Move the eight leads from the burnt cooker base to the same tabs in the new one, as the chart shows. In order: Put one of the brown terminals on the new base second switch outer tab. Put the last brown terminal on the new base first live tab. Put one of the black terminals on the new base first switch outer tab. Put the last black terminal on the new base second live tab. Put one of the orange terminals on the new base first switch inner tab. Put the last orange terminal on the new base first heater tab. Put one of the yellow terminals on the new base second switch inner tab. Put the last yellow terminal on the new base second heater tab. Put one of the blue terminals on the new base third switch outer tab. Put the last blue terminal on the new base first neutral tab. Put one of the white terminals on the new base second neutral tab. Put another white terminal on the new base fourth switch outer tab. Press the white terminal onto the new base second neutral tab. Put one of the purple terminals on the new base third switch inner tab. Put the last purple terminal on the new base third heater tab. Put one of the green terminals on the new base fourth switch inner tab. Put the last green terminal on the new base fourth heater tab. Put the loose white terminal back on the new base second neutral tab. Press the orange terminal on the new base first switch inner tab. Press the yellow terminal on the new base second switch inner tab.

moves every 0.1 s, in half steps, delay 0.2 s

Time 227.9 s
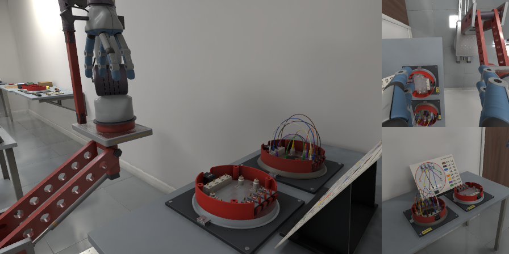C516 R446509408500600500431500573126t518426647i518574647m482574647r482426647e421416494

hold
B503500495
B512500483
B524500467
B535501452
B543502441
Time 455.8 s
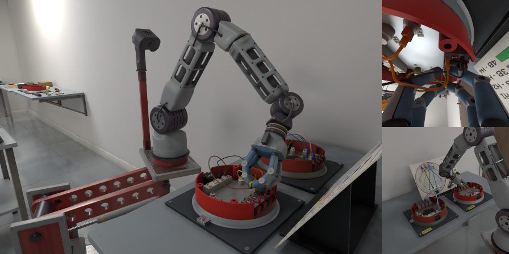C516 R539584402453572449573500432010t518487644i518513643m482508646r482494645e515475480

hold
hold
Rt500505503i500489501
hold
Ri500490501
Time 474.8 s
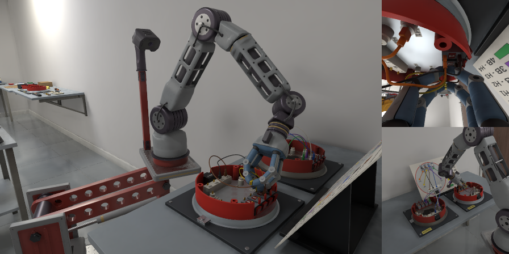C516 R539583401452571449572499430000t518492646i518507646m482508646r482493647e516476480

hold
Rt501528482i500461472m500461472r500540471
R500502498t501524486i500466479m500466478r500535477
Rt501521488i500470482m500470482r500531481
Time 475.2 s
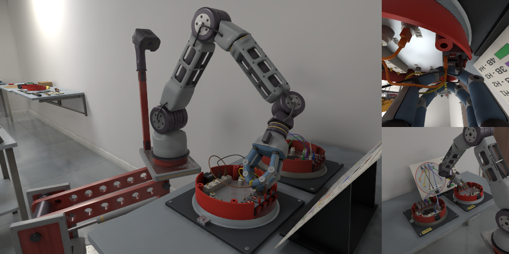C516 R539583401452571449572498430000t518493646i518508646m482508646r482493647e516475480

R498502498t500519490i500473485m500473485r500528484
Rt500518491i500476487m500475487r500526486
R497502496t500517492i500477488m500477488r500524487
Rt501516492i500478489m500478488r500523487
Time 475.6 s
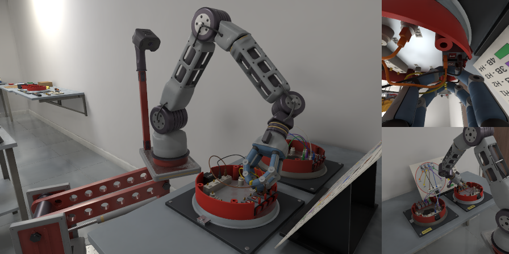C516 R539583401452571449572498430000t518492646i518508646m482508646r482493647e516475480

R498502498t501515492i500479489m500479489r500522488
Rt500515493i500480490
Rm500480490r500521489
Ri500481490
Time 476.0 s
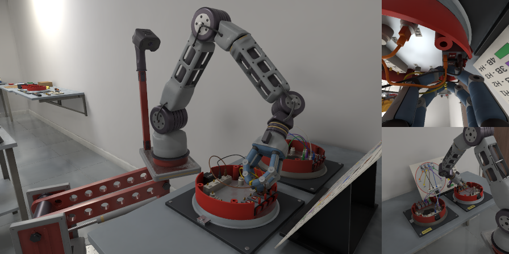C516 R539583401452572449572498431000t518492647i518508646m482509647r482492647e516475480

hold
Rt500518491i500476487m500475487r500526486
Rt501529482i500462473m500461472r500540471
Rt501537472i500452458m500452457r500549455
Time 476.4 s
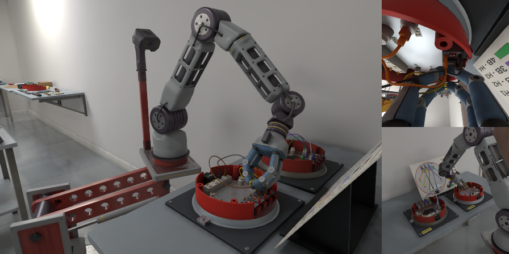C516 R539583401452572449572498430000t518492647i518508646m482509647r482492647e516475480

Rt500538471i500452457m500451456r500549454
hold
Rt500537472m500452457r500549455
hold
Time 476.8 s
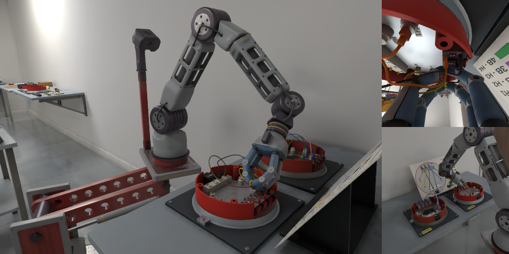C516 R539583401452572449572498431000t518493646i518507646m482508646r482493646e516475480

hold
R499510496502502502500t500539468i500450451m500449451r500551449
R499520496505502503500t500540468i500449450m500449450r500552448
R497526496r500552447
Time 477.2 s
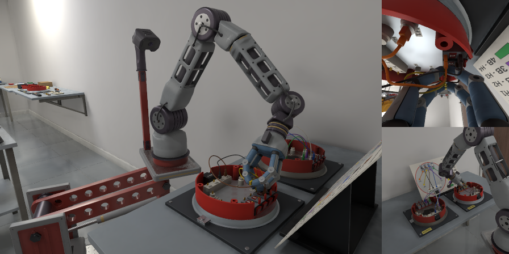C516 R539584401452572450572499430000t518493646i518507646m482508646r482493646e516476479

R495530497t501540467
R495530497
Ri500451454
hold
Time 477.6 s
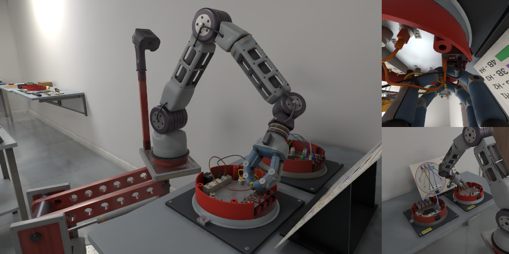C516 R539585401452572450572499430000t517491646i518505643m482508646r482493646e516476479

hold
R496516499t502540471i500454460m500451455r500550453
R496508499t502538473i500456463m500453459r500548457
R496506499t501536475i500457466m500454462r500546460
Rt501535477i500458467m500456464r500545462
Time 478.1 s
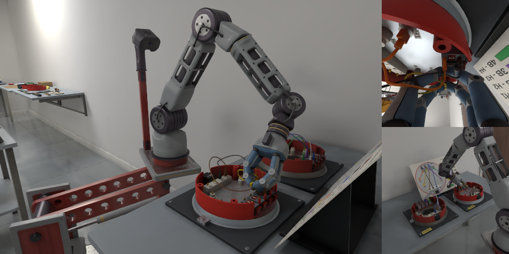C516 R539584401452572451572500430000t518491646i518505644m482508646r482493646e516476479

Rt500534477i500459468m500456465r500545463
Rt501533478i500459469m500457466r500544464
Rt501531481i500462473m500460471r500541469
R498504498495496497500t501527485i500467479m500465477r500536475
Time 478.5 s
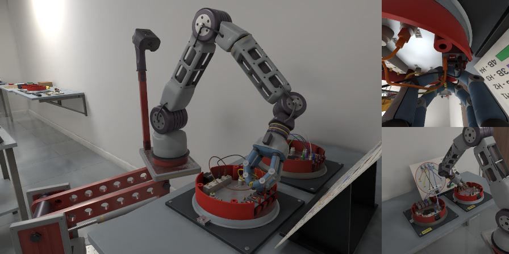C516 R539584401451572451572500430000t518491646i518506644m482508646r482493647e516476479

R498502500491492493500t500524488i500471483m500469481r500532480
R498502502490490492500t500522489i500474485m500472483r500529482
R498500502490490492500t500520490i500476487m500474485r500527484
R500500500495492495500t501519491i500477488m500475487r500526486
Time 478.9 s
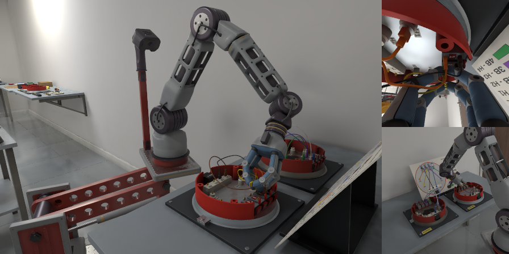C516 R539584401457572445575494434000t518491647i518506645m482508646r482493647e514474481

Ri500478489m500477488r500524487
R500502500t501518491i500479489
Rt500517492i500480490m500478489r500523488
hold
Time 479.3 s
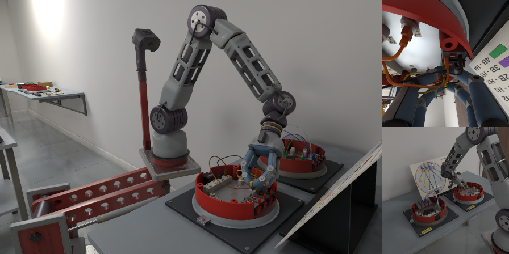C516 R539584401460571442577491437000t518491647i518507646m482508646r482493647e513473482

Ri500480490m500479489r500522488
hold
Ri500481490
Rt501520490i500476487m500474486r500527485
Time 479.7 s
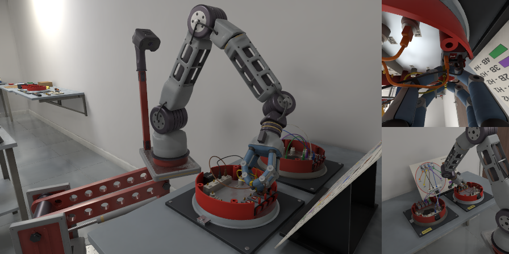C516 R539584401460571442577491437000t518491647i518507646m482509647r482493647e513473482

Rt501531481i500462472m500460471r500541469
Rt501538472i500453459m500452457r500549455
Rt500538471i500453458m500451456r500549454
Rr500549455
Rm500452457
hold
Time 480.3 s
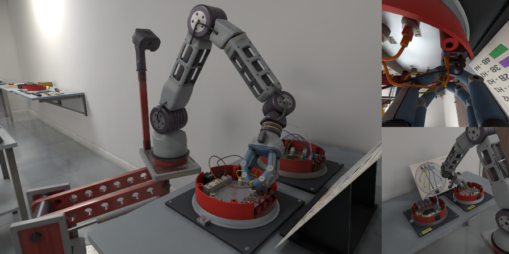C516 R539584401460571442577491437000t518492646i518507645m482508646r482493646e513473482

R502504500t501539469i500451454m500450453r500551451
R500510498t501540468i500450452m500449451r500552448
R500520498t501540467i500450451m500449450r500552447
R500526498
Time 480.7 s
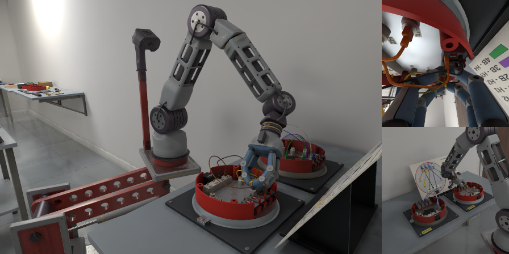C516 R539584401460571442577491437000t518492646i518507645m482508646r482493646e513473482

R500528498
R500528498
hold
hold
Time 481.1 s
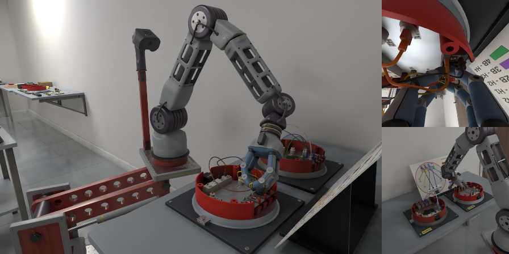C516 R539585401461571442577490437000t517493645i518507645m482508646r482493646e513473482

R500512498t501539471i500451455m500450453r500551450
R500500500t501537474i500453459m500452458r500549455
R500500500498500502500t501535476i500455463m500454461r500547459
Rt501534477i500456464m500455463r500546461
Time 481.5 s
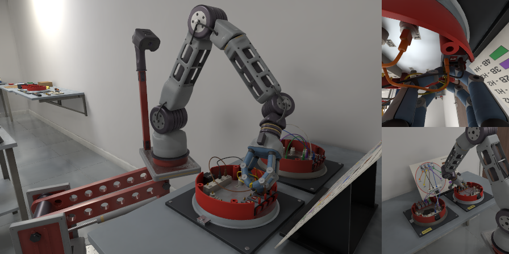C516 R539585401461572442577491437000t517492645i518507645m482508646r482493646e513473482

Rt501533478i500457466m500456465r500545463
Rt501532479i500458467m500457466r500544464
Rt501530481i500460471m500460470r500541468
R500502498t501526485i500465477m500465476r500537474
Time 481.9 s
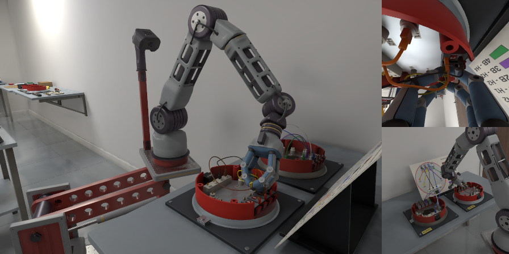C516 R539585401461571442577491437000t518492645i518507645m482508646r482493647e513473482

R497500496t501523488i500469481m500468480r500533479
Rt501521489i500472483m500471483r500530481
Rt500520490i500474485m500473485r500528483
Rt500519491i500475486m500474486r500527484
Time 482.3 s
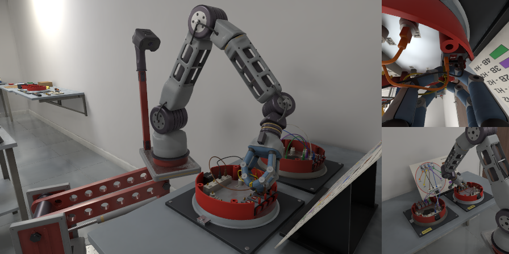C516 R539584401461571442577491437000t518492646i518507646m482508646r482493647e513473482

Ri500476487m500476486r500526485
Rt500518492i500477488m500476487r500525486
Rm500477488
Rt500517492i500478488r500524487
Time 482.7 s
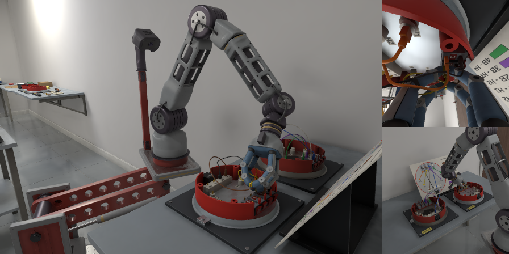C516 R539584401461571442577491437000t518491646i518507646m482508646r482493647e513473482

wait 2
Rt500526485i500466478m500465477r500536476
Rt500536474i500454460m500453460r500548458
Rt500538472i500452457m500452457r500549455
Rm500452457
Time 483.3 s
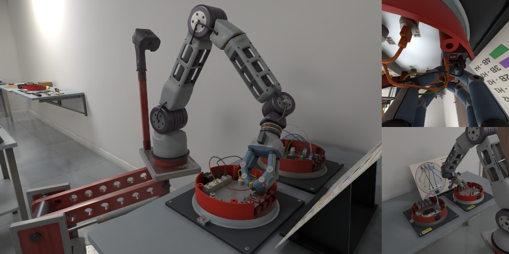C516 R539584401461571442577491437000t518492646i518507646m482508646r482493647e513473482

hold
hold
R500510498t501539469i500450451m500450452r500551449
R499518496t501540468i500449450m500449450r500552447
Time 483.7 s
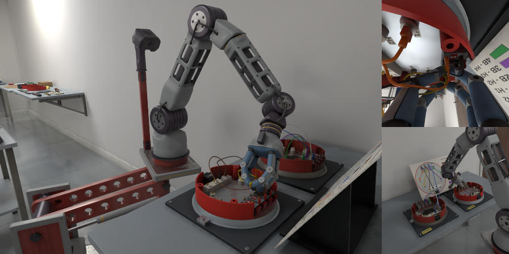C516 R539584401461571442577491437000t518493646i518507646m482508646r482493647e513473482

R499522496
R497528496
R497528496
hold
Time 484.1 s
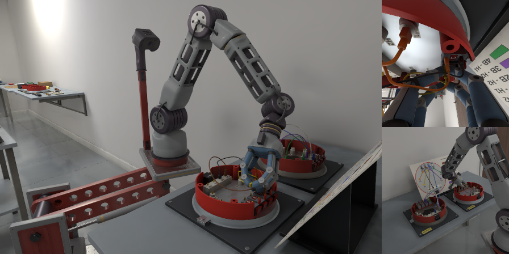C516 R539585401461571441577490437000t518493646i518507645m482508646r482493646e513473482

hold
R499514496t501538472i500452457m500451456r500550453
R500502498t501536474i500454460m500453459r500548457
R500500498t501534476i500455463m500455462r500546460
Rt501533477i500456464m500456464r500545462
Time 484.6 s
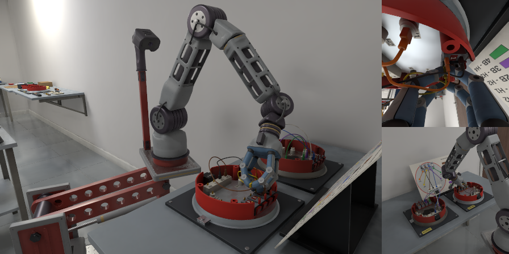C516 R539585401462572442577490437000t518493646i518507645m482508646r482493646e512473482

Rt500532478i500457465m500457465r500545463
Rt500532479i500457467m500457467r500544465
Rt500515491i500474484
Rt501486499i500507499m500471483r500530482
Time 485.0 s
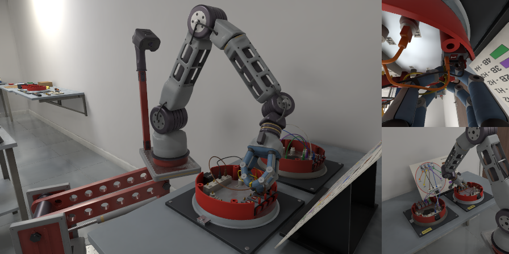C516 R539585401461571442577491437000t518493646i518507646m482508646r482493647e513473482

Rt501487498
Rt501487498i500508499
Rt500496501i500511501
Rt500503502i500515504
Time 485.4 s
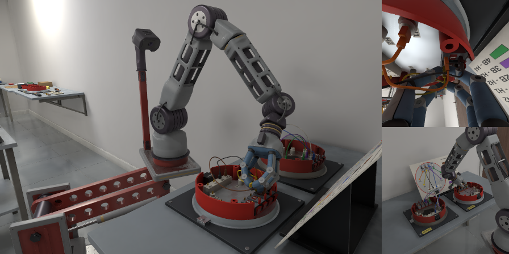C516 R539585401461571442577491437011t519482644i518509644m482508646r482493647e513473482

hold
hold
hold
hold
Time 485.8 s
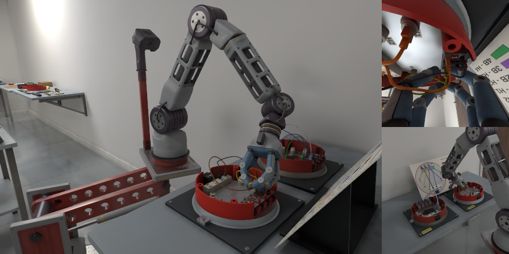C516 R538585401461571442577491437013t519483646i518512643m482508646r482493647e513473482

R506500497498500498500
R506500499498498498500
R506498499
R504496499
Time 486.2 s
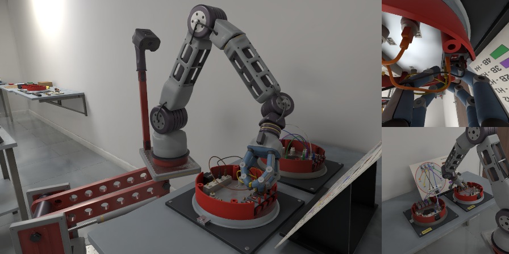C516 R539584401462571441578490438013t519483646i518512644m482508646r482493647e512473482

R504494497
R502494498t499503500i500499502
Ri500496502m500481491r500519490
Ri500493501
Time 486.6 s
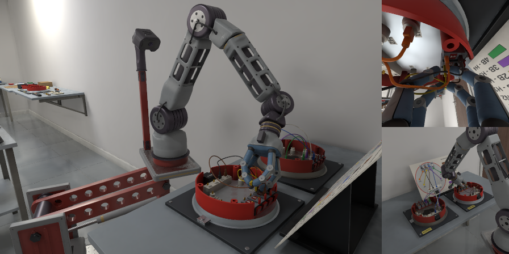C516 R539584402462571441578490438015t519484646i518515645m482508646r482493647e512472483

Rt500501500i500494501
Ri500498500r500520490
Ri500502500
R500500498502504502500
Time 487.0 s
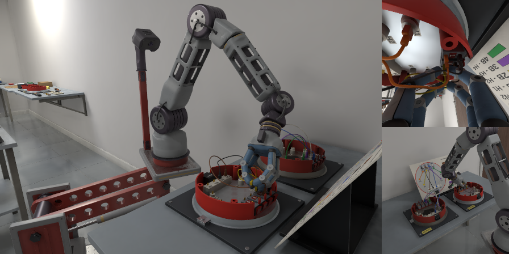C516 R539583401462571441578490438007t518486646i518509647m482508647r482492647e512472483

R500500498505506503500
R500500500502506502500i500504500
Ri500507500
Ri500509499
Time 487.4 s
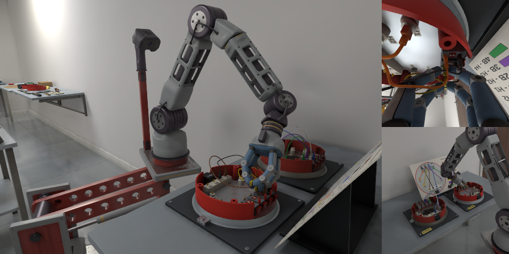C516 R539583401459571443576492435009t518486646i518511646m482508647r482492647e513473482

Ri500509500
Rt500506501i500502503
Ri500492501
Ri500492501
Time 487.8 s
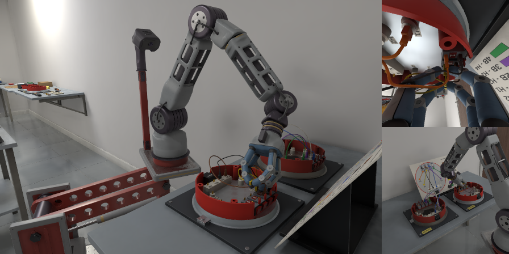C516 R539583401459571443576492435011t518487646i518513644m482508647r482492647e513473482

R500500498500500500500t500503500i500492501
Rt501504499i500492501
Rt501506498i500492500
Rt501507497i500491498
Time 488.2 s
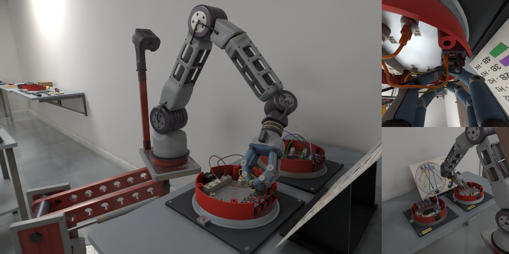C516 R539583401459571443576492435003t518490648i518509648m482508647r482492647e513473482

hold
hold
Rt499502499i500502498
Rt498503498i500506499
Rt498504498i500508499
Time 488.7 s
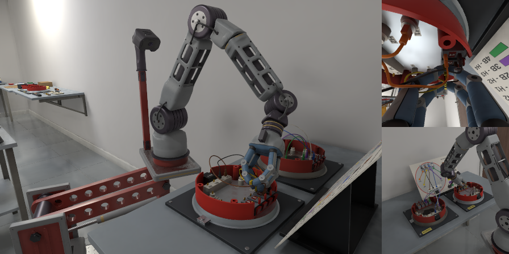C516 R539583401459572443576492435002t519491647i518508649m482508647r482492647e513473482

Rt498505497i500505498
Rt501506497i500488495m500490496r500511495
R502500498t501520489i500467482m500470482r500531481
Rt502532478i500453465m500455463r500546461
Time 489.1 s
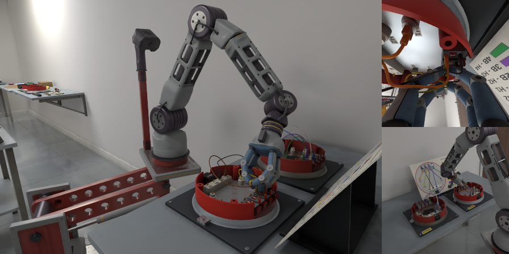C516 R539583401459571443576492435004t517492646i518512646m482508647r482492647e513473482

Rt501536473i500451457m500451455r500550453
Ri500453458m500451456r500549454
Ri500453459m500452457r500549455
hold
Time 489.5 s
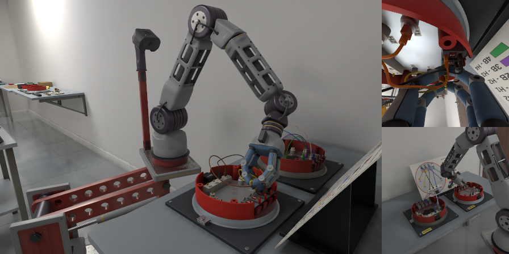C516 R539583401459571443576492435000t519493646i518507645m482508646r482493646e513473482

R502502500t500537471i500451455m500450453r500551451
R500510498t500538469i500450452m500449450r500552448
R497520496
R497526496
R499530496
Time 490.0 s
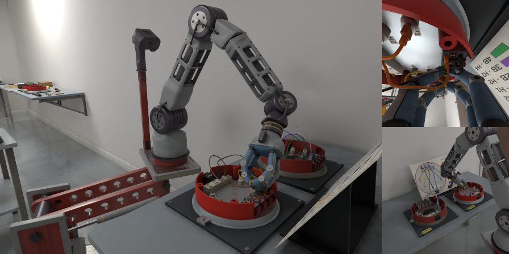C516 R539584401459571443576492435000t518494645i518508645m482508646r482493646e513473481

R499528496
hold
hold
R497510496
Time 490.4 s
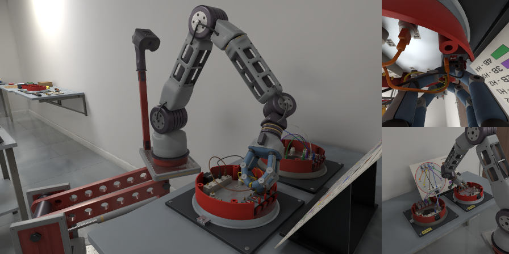C516 R539585401460572443576491435000t517493645i518507645m482508646r482493646e513474481

R500498498
R500496498
hold
hold
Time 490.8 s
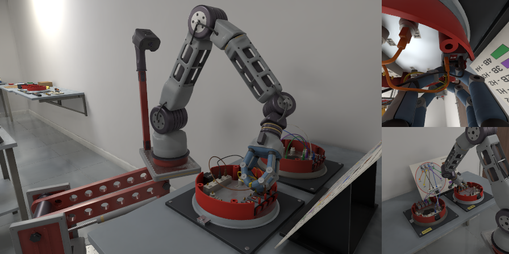C516 R539584401460572443576492435000t518493645i518507645m482508646r482493646e513473481

Rt500506496i500478487
Rt500491500i500511499
Rt500489499r500552447
Rt500491499i500511498
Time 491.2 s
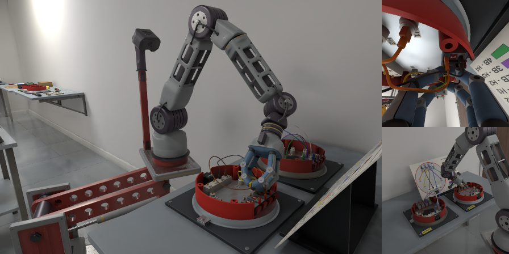C516 R539584401459572443576492435000t518491645i518507645m482507646r482493646e513474481

Rt500499500i500515501
Rt500505501i500516504
hold
Rt500505500i500498504
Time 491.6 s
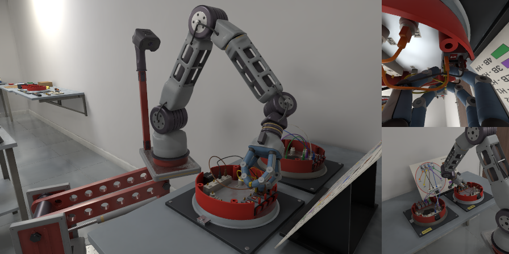C516 R539584401459571443576492435014t518484644i518514641m482508646r482493646e513474482

Ri500491502
Ri500489502
Ri500489501
Rt500501500i500496502
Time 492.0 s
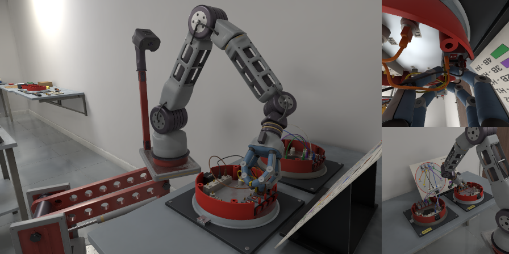C516 R539584401459572443576492435005t518489645i518510644m482507646r482493646e513473481

Rt500496502i500505501
Rt500494504i500512499
Rt500493504i500511498
Rt500498501i500511498
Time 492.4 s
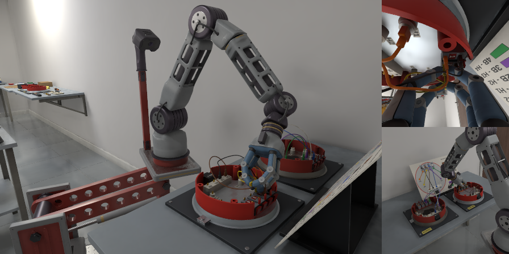C516 R539584401459572443576492435005t518487646i518509646m482507646r482493646e513473481

Rt500501499i500512498
Rt500503498i500515500
Ri500518504
hold
